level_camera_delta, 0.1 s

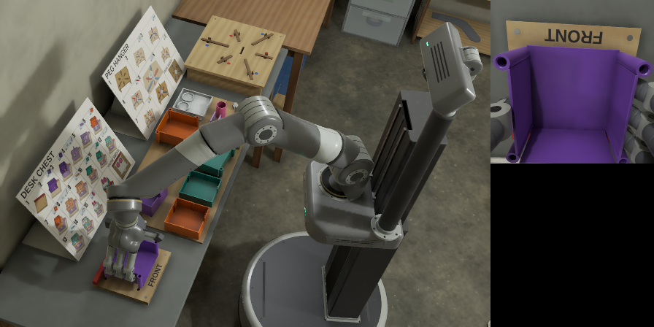R -194 1512 872, 0 100 0, -29 0 -96, 106, tips 0 -67 176, 30 62 178, 0 62 178, -30 62 178. Base. Camera 1608, 7 77 63, 100 -9 0

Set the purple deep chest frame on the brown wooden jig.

R497504501500500500485t500542495i500476499m500475499r500475499 B500500500
